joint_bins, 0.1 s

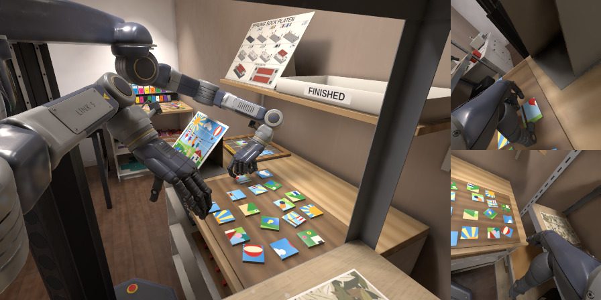R joints 32 77 -95 136 41 -103 98, 343 -80 174, 0 0 -100, 100 0 0, 96, tips 15 -12 123, 21 106 124, 4 106 125, -13 107 122, -28 104 102. L joints 58 69 -97 65 102 -99 -129, 402 323 29, 0 0 -100, 74 67 0, 36, tips 15 -12 111, 15 -82 113, 6 -43 74, -10 -40 66, -22 -39 59. Torso joints 624. Base. Camera 535 -444 458, -23 89 -39, 97 26 1

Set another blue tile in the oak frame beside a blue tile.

128 128 128 128 128 128 128 255 128 128 128 128 128 128 128 128 128 128 128 128 128 128 128 127 126 127 126 127 129 126 96 128 128 128 128 128 128 128 128 128 128 128 128 128 128 128 128 128 128 128
